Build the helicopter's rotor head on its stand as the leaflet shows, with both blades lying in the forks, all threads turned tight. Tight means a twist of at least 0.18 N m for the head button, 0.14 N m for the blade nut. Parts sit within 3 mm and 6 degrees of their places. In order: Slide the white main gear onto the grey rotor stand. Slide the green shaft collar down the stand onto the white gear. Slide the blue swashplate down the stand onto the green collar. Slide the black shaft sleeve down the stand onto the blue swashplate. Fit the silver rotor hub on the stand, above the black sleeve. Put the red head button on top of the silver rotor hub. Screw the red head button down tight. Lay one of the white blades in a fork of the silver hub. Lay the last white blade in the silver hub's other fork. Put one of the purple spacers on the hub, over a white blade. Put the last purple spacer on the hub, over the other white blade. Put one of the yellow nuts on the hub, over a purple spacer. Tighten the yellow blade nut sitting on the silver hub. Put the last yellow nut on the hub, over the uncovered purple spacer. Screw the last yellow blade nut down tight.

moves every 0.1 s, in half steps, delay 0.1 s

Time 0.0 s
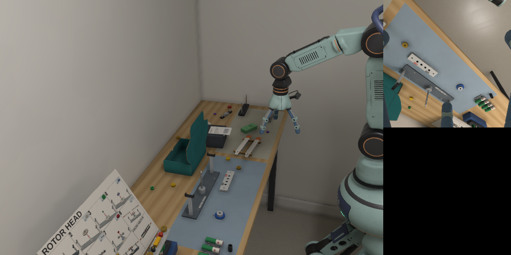C529 R579687584500600501493501400142t500418647i571541647m429541647e646589541

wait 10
B501499499
B505495497
B509490493
B513485490
B518481487
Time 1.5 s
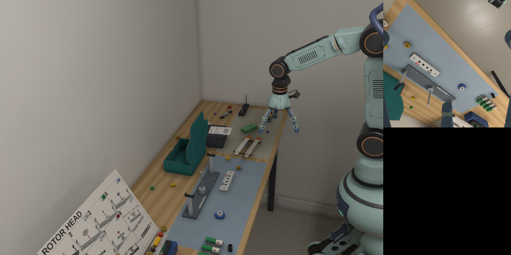C529 R578687588500600501492501400142t500418647i571541647m429541647e643589546

B522476484
B525473482
B528470480
B530467478
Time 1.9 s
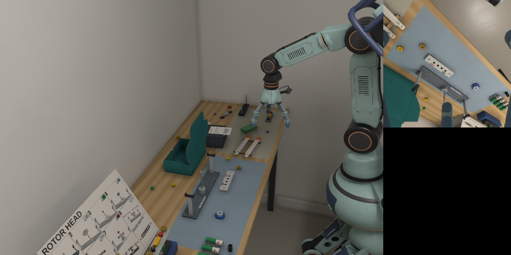C529 R572687601500600501488501401142t500418647i571541647m429541647e636589555

B532464476
B532463476
B534462475
B533463475
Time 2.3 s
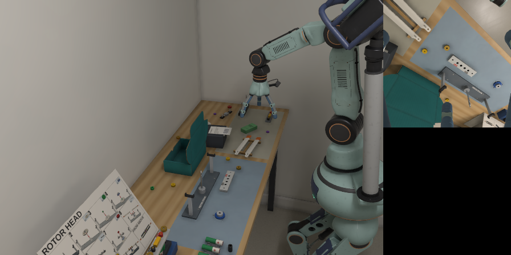C529 R563687626500600501480501402142t500418647i571541647m429541647e621589577

B532464475
B532464476
B530467478
B528469479
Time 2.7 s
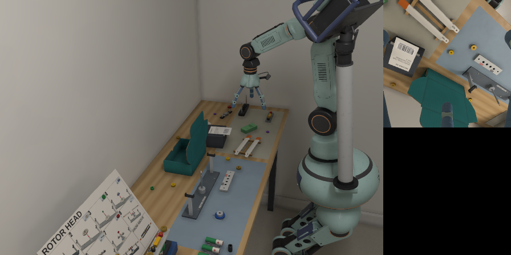C529 R557687647500600500473500404142t500418647i571541647m429541647e614589592

B525472481
B522476484
B518480487
B514485490
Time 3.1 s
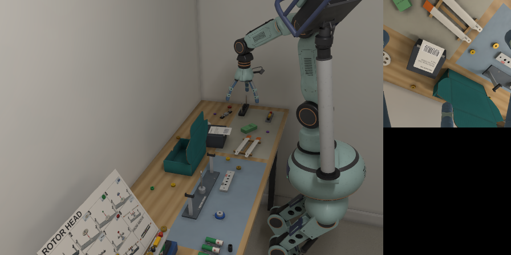C529 R553687668500600500467500405142t500418647i571541647m429541647e605589610

B510489492
B506494495
hold
hold
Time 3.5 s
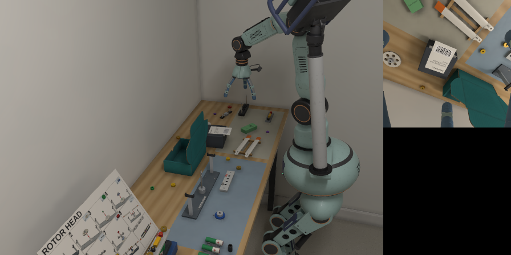C529 R552687674500600500465500406142t500418647i571541647m429541647e604589614

hold
hold
hold
hold
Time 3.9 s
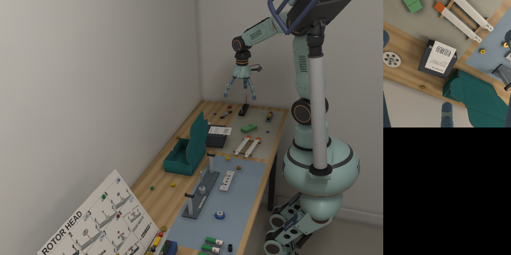C529 R552687674500600501465501406142t500418647i571541647m429541647e604589614

hold
R495504507500502500500t500504500i496498500m504498500
R488510515500504500500t500512500i490494500m510494500
R476520525500508500500i490494500m510494500
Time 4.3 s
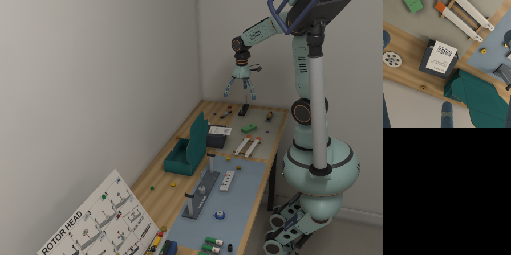C529 R552688675500600500464500407141t500421647i568539647m432539647e603589614

R465530538500514500500t500510499i491495499m509495499
R453542553500524500500t500506500i491495500m509495500
R442550564500534500500t500505500i490495500m510495500
R432560575500544500500t500505500i490494500m510494500
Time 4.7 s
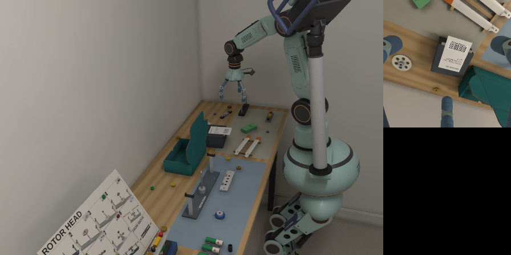C529 R543695684501600500452500413113t500434647i555532647m445532647e595592624

R425566583502552501500t500507500i490494500m510494500
R421570586502558501500t500508500i490494500m510494500
R423572587501560503500t500508500i490494499m510494499
R423574587501560503500t500508500i490494495m510494495
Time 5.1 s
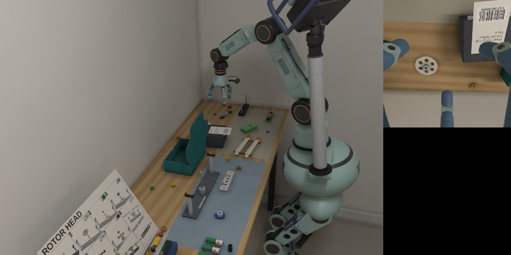C529 R526710702501600499421501438089t500442647i543525647m457525647e578604642

R424574585502558501500t500509500i490494491m510494491
R428572580502550501500t500509500i489493487m511493487
R435568572501542503500t500511495i490494491m510494491
R449562558501532503500t500512491i490495495m510495495
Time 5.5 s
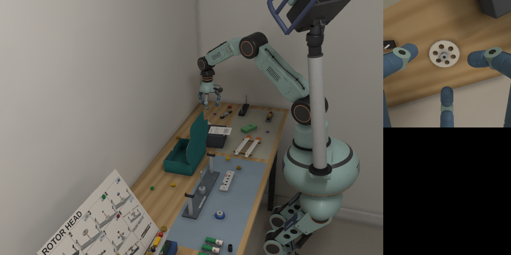C529 R510725719501600499403501474059t500453647i529516636m471516636e563624659

R463552544504522501500t500512488i497499498m503499498
R477536528504512501500t500512490i496498499m504498499
R487524512501506503500t500509495
R496512505t500507498
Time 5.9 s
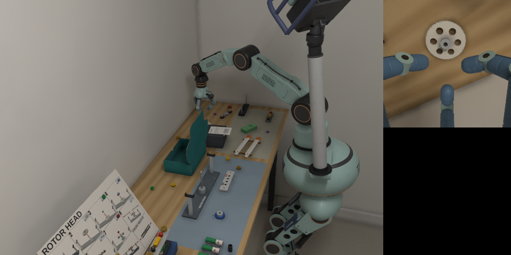C529 R503735728501600500401501488039t500470633i523513632m477513633e557641667

Rt500502501
Rt500498501i494496497m506496497
Rt500495500i500499500m500499500
R500500500t500503499i501500501m499500501
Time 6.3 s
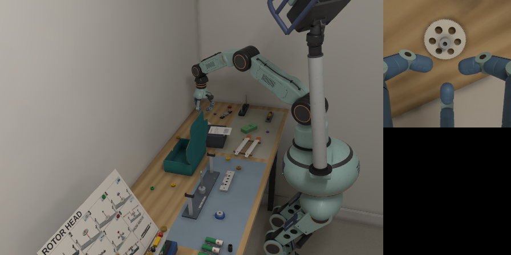C529 R503736728500600500401500489032t500472634i519511631m481511631e556642668

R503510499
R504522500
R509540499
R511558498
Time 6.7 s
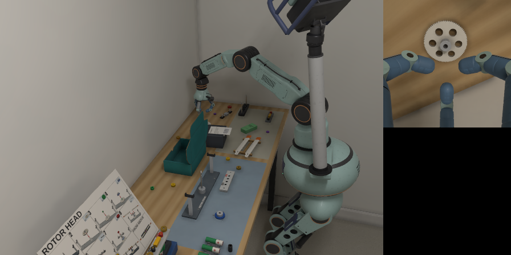C529 R503740728500600500401500489032t500475633i521512633m479512633e556643668

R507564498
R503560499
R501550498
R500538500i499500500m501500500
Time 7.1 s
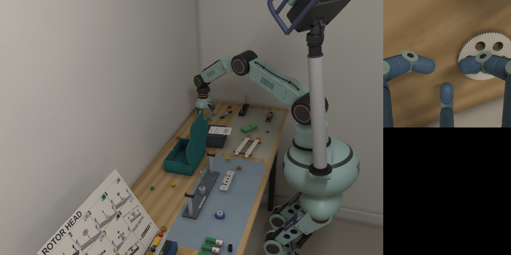C529 R504753728500600500401500489032t500475633i521512633m479512633e555648670

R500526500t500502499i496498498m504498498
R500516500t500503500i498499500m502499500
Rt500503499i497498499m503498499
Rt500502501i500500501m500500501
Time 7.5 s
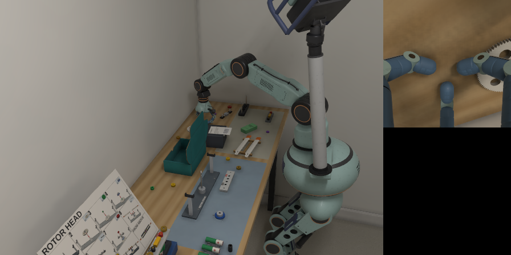C529 R504758728500600500401500489027t500478632i519511632m481510632e554652671

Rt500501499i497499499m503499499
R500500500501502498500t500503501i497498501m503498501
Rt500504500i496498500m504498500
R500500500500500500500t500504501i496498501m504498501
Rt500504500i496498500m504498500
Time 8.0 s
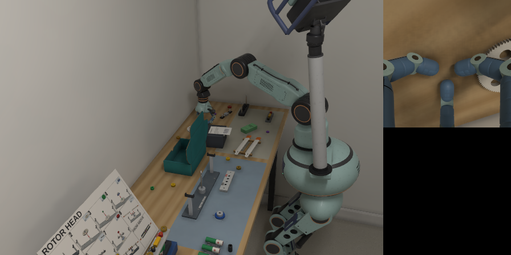C529 R504758728500600500401501489020t500481633i515509633m485509633e554652671

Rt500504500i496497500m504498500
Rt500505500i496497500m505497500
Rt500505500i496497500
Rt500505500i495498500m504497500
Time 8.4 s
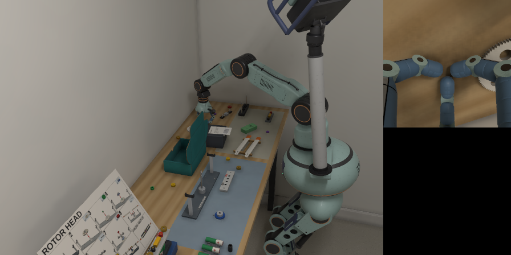C529 R504758728500600500401500489010t500486633i511506633m489506633e554652671

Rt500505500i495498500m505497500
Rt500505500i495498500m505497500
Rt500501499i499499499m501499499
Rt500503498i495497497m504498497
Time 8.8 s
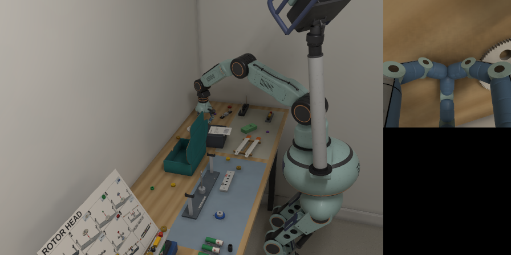C529 R504758728500600500401500489000t500492633i506504634m493503634e554652671

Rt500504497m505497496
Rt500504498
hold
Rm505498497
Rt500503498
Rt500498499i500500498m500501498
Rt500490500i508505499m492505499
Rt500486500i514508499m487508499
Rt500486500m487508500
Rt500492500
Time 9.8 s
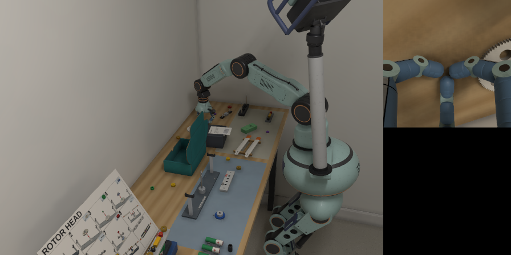C529 R504758728500600500401500489014t500484633i512507632m487507632e554652671

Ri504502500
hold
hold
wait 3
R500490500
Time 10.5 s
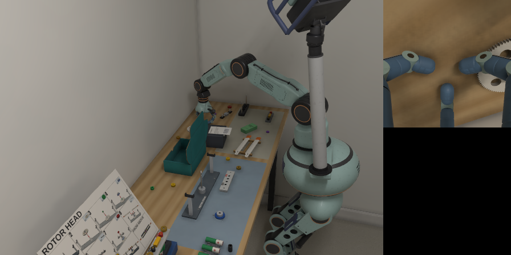C529 R504758728500600500401500489033t500476633i521512632m479512633e554652671

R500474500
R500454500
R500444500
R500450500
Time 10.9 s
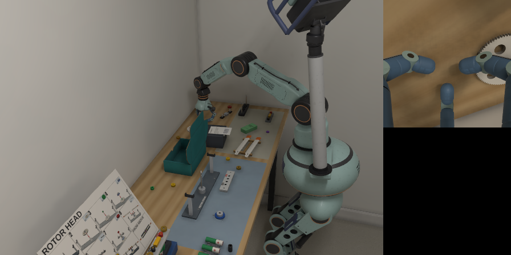C529 R504753728500600500401500489033t500476633i521512632m479512633e555649670

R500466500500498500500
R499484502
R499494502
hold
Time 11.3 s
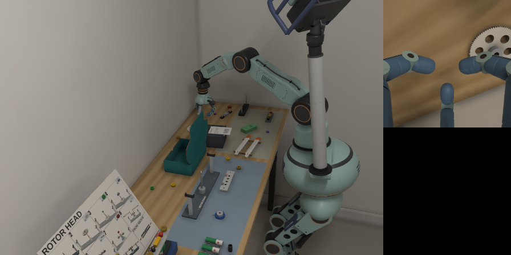C529 R504744728500600500401500488033t500476633i521512632m479512633e556644669

hold
R492496493
R482492485
R465486474
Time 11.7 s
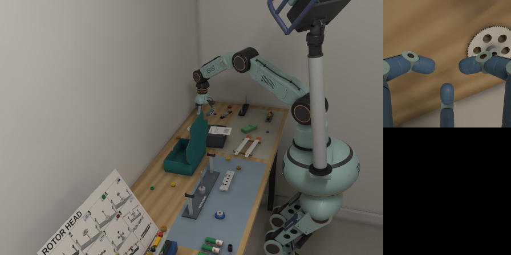C529 R503744727500600500401500488033t500476633i521512632m479512633e556644668

R451484465500502500500
R443490458
R444502456500502500500
R462514471
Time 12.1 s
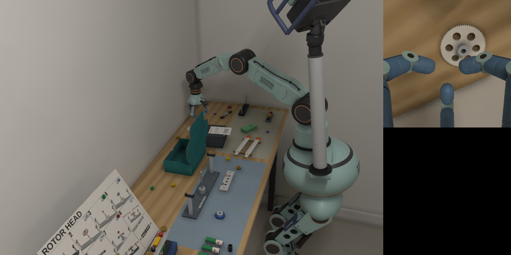C529 R493741719500600500401500489033t500476633i521512632m479512633e552645664

R483520487500502500500
hold
R500504500
hold
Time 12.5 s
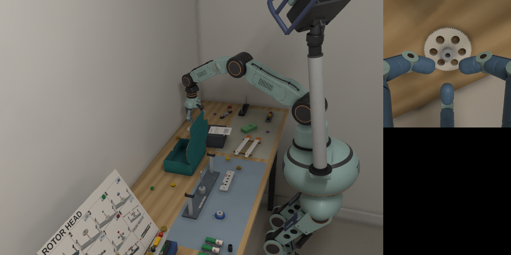C529 R489744716500600500400500491033t500476633i521512632m479512633e549648663

hold
R499510502
R499522502
R499538502499500502500
R500548500
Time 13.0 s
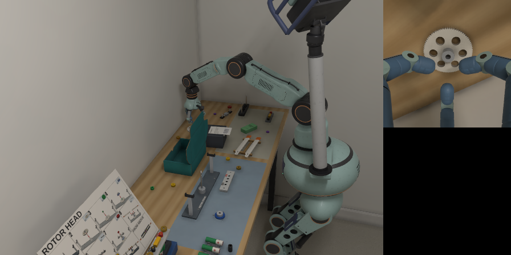C529 R489747716500600500400500490033t500476633i521512632m479512633e548649663

R500546500
R498536499t500501500m501499500
R501526498t500503499i497498499m503498499
R500514500t500503500i498499500m503498500
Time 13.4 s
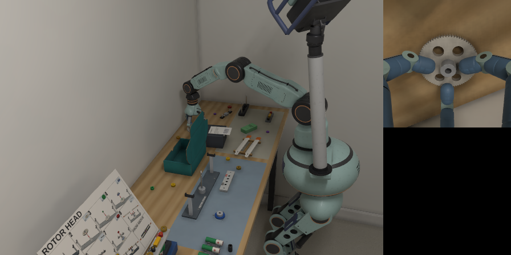C529 R489756716500600500400500490032t500476633i521512632m479512633e547655664

R500508500t500503499i497498499m503498499
Rt500499500i500500501m500500501
Rt500501499i497498499m503498499
R500500500498500499500t500504498i494497497m506497497
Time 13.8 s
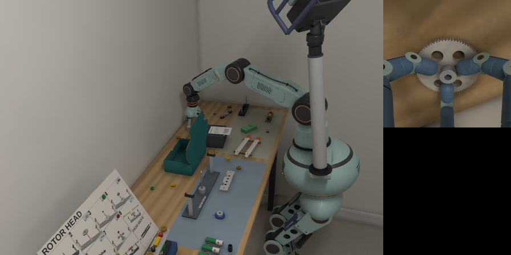C529 R489758716499600500400499490026t500479632i519510632m482510632e547656665

Rt500507497i491495495m509495495
hold
Rt500505498i494497497m506497497
hold
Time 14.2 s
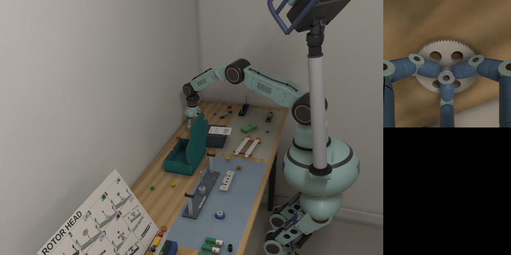C529 R489758716500600499400500490016t500483630i513508630m487508630e547657665

hold
hold
R500490500
R500478500
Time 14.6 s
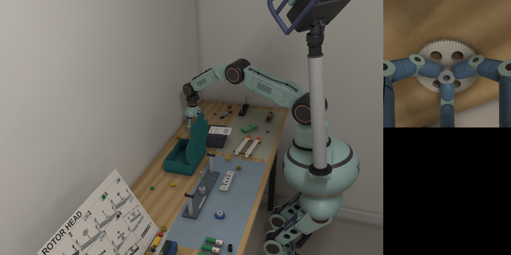C529 R489757716500600499400500490016t500483630i513508630m487508630e547656665

R503460499
R507444494
R520426482500502500500
R536418466
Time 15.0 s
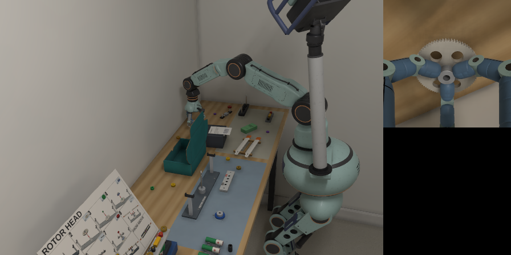C529 R490748715500600499400499491016t500483630i513508630m487508630e548650664

R559420445500502500500
R578428427501504498500
R591444414
R596458407499502497500
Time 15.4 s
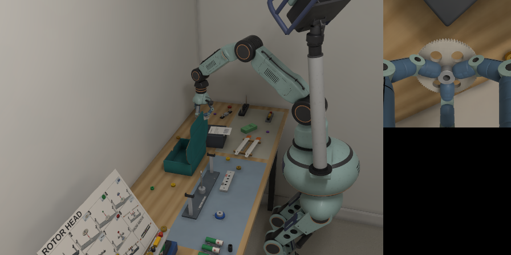C529 R504732702499600501400499493016t500483630i513508630m487508630e557626655

R594468402
R589472396
R576472387498494499500
R559472379498486499500
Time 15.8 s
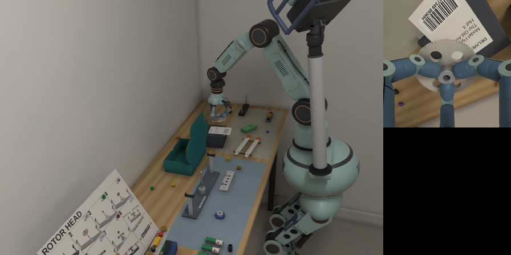C529 R524725681499600501400499493016t500483630i513508630m487508630e571606640

R539472371499478497500
R517472368499470497500
R496472366499462497500
R478474368499456497500
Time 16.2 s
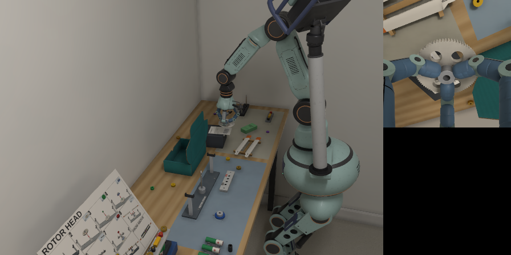C529 R531719653499600501403500475015t500483630i513508630m487508630e584595624

R465478370498452499500
R454480370498452499500
R455486379496456499500
R458492389496460499500
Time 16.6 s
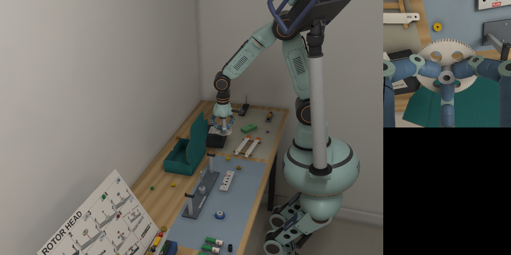C529 R524714625500600502417501444015t500483630i513508630m487508630e587593616

R466504408498468499500
R472514430497476501500
R482518457497484501500
R493520478
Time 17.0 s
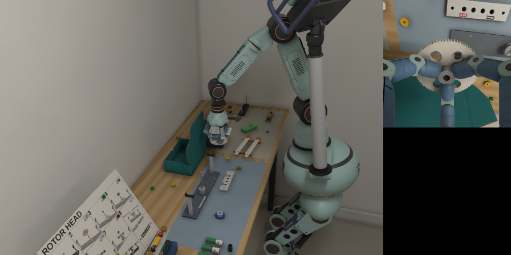C529 R517715607500600501431501427015t500483630i513508630m487508630e582594612

hold
hold
R498500499
hold
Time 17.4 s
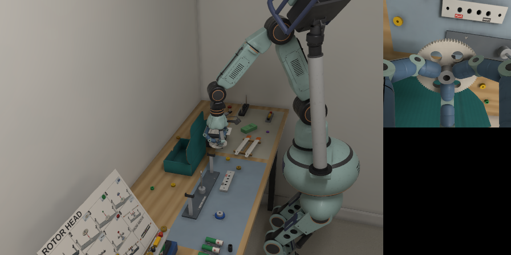C529 R517717606500600500432500426015t500483630i513508630m487508630e580595611

hold
hold
B500502500
B499507500
B499515500
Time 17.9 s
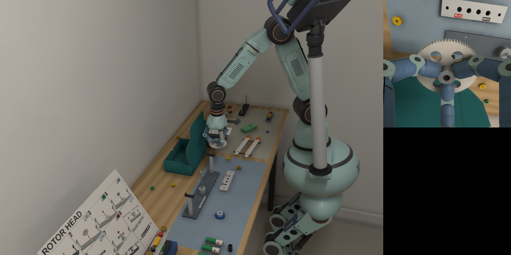C529 R517717605500600500432500426015t500483630i513508630m487508630e580596611

B499523500
B499528500
B499531501
B498531501
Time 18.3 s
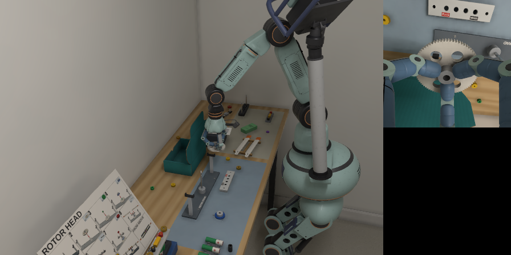C529 R514717597500600500432500426015t500483630i513508630m487508630e577595602

B498530500
B499526500
B499521500
B499513500
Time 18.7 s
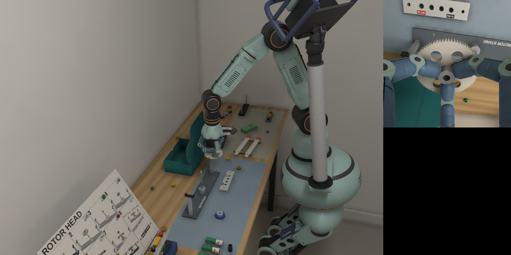C529 R510718584500600500433500426015t500483630i513508630m487508630e573596590

B500505500
hold
hold
hold
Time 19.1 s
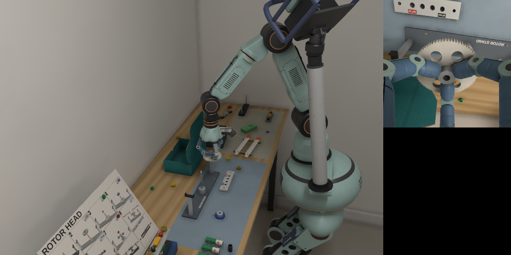C529 R509717581500600500433500426015t500483630i513508630m487508630e572596586

hold
R492498499
R478496501
R461494501500502500500
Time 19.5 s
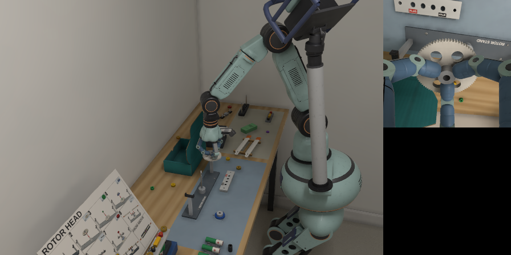C529 R508717581500600500433500426015t500483630i513508630m487508630e572596586

R446496501i495496498
R440506501500502500500
R444516501
R461522501
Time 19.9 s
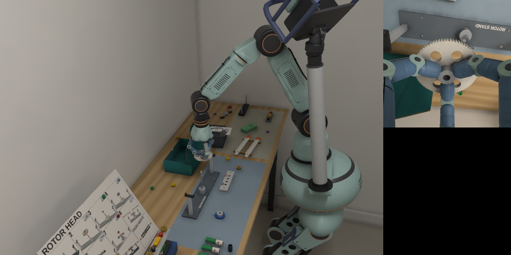C529 R498717581500600500432500427015t500483630i513508631m487508630e564599586

R483522500
R497512501
hold
R500500500
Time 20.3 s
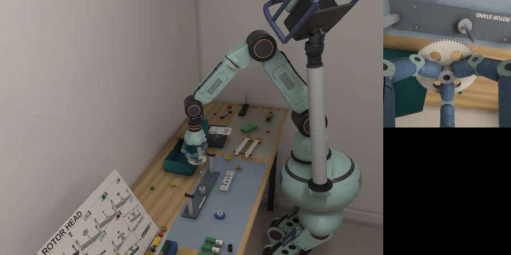C529 R493721581500600500432500427015t500483631i514507631m487508630e559603586

hold
R501500498
R503500492
R506500483i494497496m504496498
R512502468
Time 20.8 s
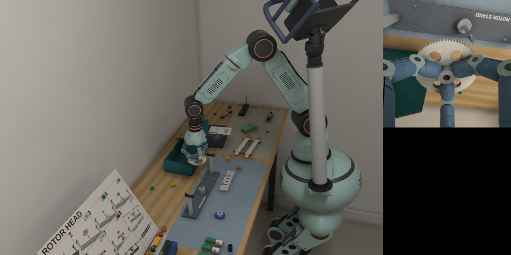C529 R493721580500600500431500427015t500483631i514507631m487508630e559603586

R516506457
R513514460
R510520467
R507518481498500499500m506497497
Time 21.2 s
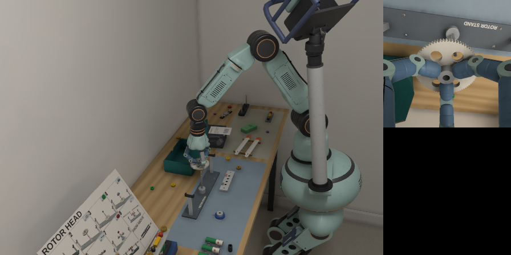C529 R496723573500600501432500427015t500483631i513508630m486507631e559602583

R503512492
R501506498
hold
hold
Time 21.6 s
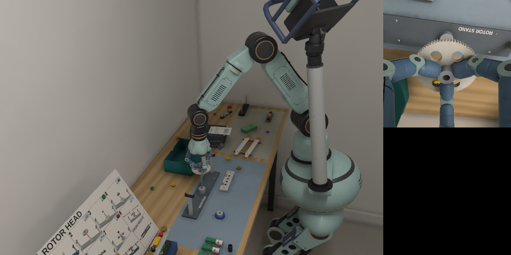C529 R496726570500600500432500427015t500483631i513508631m487507631e558603582

R500502500
R499504502
R499508502
R499510502
R500510500
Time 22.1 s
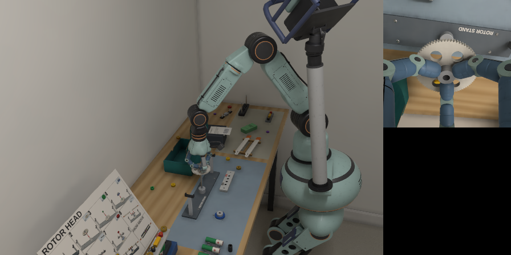C529 R496727570500600500432500427015t500483631i513508631m487507631e557604582

R500510500
R500512500
R500512500i496496497m506497496
R500510500
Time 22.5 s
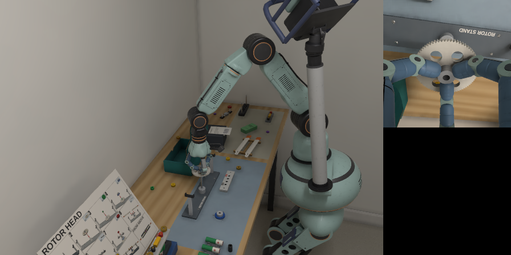C529 R496729570500600500432500427015t500483631i513508631m487507631e556605582

R500510500
R500512500
R500512500
R500510500
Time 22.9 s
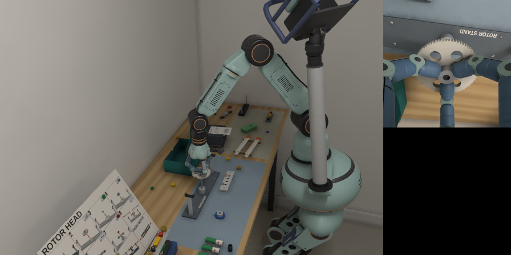C529 R496732570500600500432500427015t500483631i513507631m487508631e554606581

R500510500
R502510501
R502508501
R500506500
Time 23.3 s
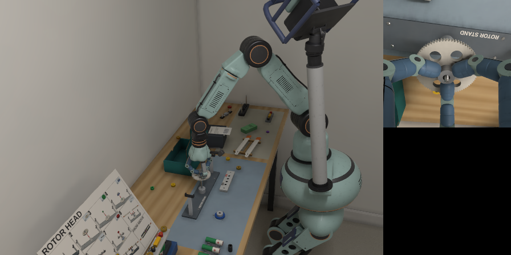C529 R496734570500600500432500427015t500483631i514507631m487508631e553607581

hold
hold
hold
R500506500
